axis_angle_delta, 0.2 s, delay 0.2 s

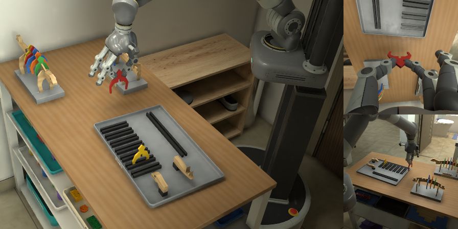R 669 238 188, 6 5 -100, 78 62 7, 16, tips 0 -22 175, 30 96 176, 0 17 177, -30 98 175. Camera 418 1649 1127, 2 -79 -62, -99 -10 9

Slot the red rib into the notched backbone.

position: 0.7 -10.8 3.9; rotation: -0.05 0.48 0.87 1.7; gripper: 0.2; thumb: 0.0 1.3 -0.4; index: 0.0 -0.2 0.1; middle: 0.0 -2.1 -0.9; ring: 0.0 -0.1 0.0
